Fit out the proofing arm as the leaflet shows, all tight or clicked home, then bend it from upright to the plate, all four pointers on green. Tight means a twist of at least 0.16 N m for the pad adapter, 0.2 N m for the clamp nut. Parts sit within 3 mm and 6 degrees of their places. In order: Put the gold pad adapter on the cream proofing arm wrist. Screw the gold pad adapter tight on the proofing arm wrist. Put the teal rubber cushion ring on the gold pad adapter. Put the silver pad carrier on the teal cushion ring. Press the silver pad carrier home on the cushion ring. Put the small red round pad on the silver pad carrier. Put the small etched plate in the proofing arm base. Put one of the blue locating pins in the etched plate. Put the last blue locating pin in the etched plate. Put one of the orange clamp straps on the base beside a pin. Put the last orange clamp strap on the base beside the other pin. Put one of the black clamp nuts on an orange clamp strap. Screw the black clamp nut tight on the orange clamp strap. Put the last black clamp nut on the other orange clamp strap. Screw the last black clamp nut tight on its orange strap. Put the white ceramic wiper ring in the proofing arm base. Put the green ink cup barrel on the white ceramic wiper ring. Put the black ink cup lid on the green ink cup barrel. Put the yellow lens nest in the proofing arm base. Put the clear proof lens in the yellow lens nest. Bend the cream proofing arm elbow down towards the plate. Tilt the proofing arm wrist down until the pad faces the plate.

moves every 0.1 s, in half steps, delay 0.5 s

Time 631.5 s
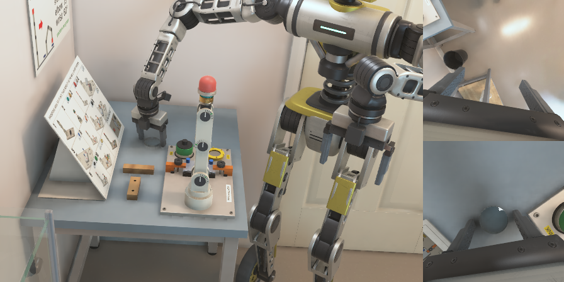C531 R463733633509598519590500456076e484632670 L580649477500600500584500445110e644611504

R498452499
R503434499
R523426492500506500500
R544432484498510499500
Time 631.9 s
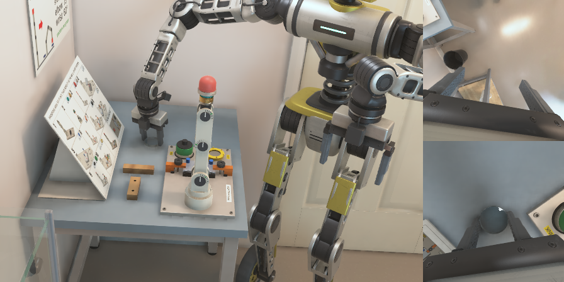C531 R463733633509598519590500456053e484632670 L580649477500600500584500445110e644611504

R570458476498516499500
R588486468501520498500
R596500465501522498500
R596502465500522500500
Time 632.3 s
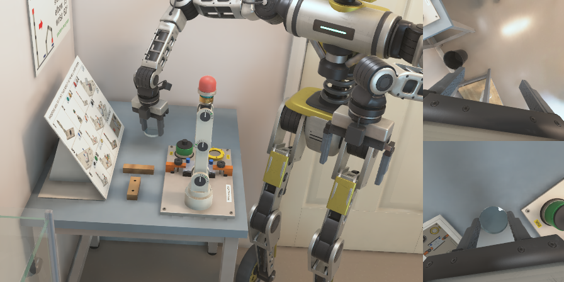C531 R464722633509598519590500456053e484625673 L580649477500600500584500445110e644611504

R596500465500522500500
R596500465498522499500
R596500465499522497500
R592504468501520498500e496542475
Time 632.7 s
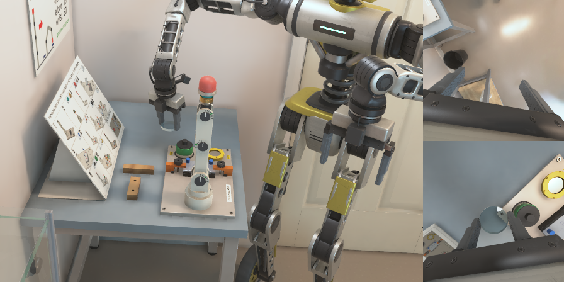C531 R483714626512598517582500443053e485619675 L580649477500600500584500445110e644611504

R578518473501516498500e498546471
R556530479500512500500
R531532490500508500500
R509526496
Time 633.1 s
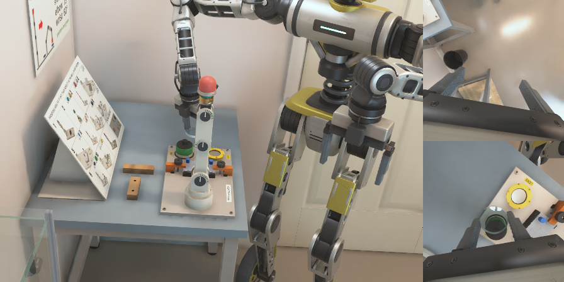C531 R501714619514598514573500432053e485624674 L580649477500600500584500445110e644611504

R500516500
hold
hold
hold
